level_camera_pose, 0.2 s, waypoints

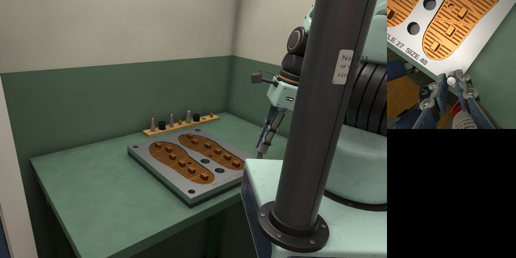R 212 343 721, -22 98 2, 3 -1 100, 15. Base. Camera 1284, 2 39 92, 100 -5 0
R553586430478598502503499600015 B500500500

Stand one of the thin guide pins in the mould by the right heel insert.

R553587430478598502503499600007
